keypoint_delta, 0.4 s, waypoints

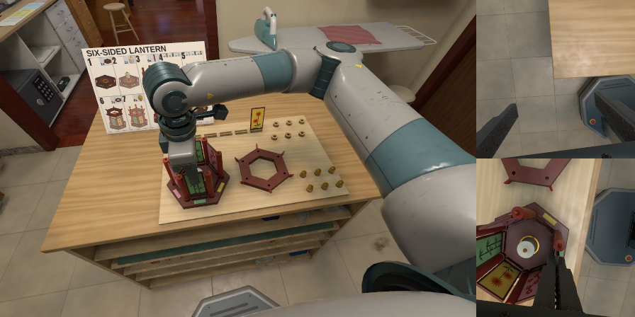R -114 453 307, 0 100 0, 17 0 -99, 3. L -515 351 158, 0 100 0, 97 0 25, 128. Base. Head -14 50. Camera 579, 0 77 64, 100 0 0

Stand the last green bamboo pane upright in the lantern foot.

R501510501500500495498500504 L500500500499500500499500500 B500500500
